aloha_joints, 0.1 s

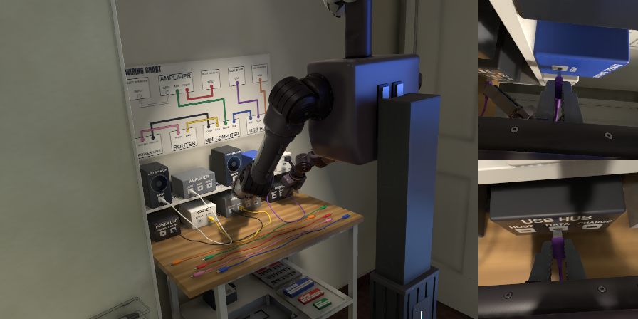R joints 26 26 -39 68 -17 -41 55, 643 -209 892, 58 1 -81, 2 -100 0, 15. L joints 30 5 -39 47 -24 28 102, 643 -91 1020, 56 -83 0, 0 0 100, 8. Torso joints 917. Base. Camera -699 907 1565, 81 -53 -27, -56 -82 -7
[0.531, 0.081, -0.674, 0.822, -0.412, 0.482, 1.781, 0.07, 0.446, 0.449, -0.687, 1.179, -0.300, -0.712, 0.961, 0.13, 0.917, 0.000, 0.000, 0.000]

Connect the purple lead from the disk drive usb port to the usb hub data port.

[0.560, 0.068, -0.679, 0.776, -0.416, 0.499, 1.782, 0.00, 0.465, 0.436, -0.686, 1.149, -0.304, -0.705, 0.953, 0.00, 0.917, 0.000, 0.000, 0.000]
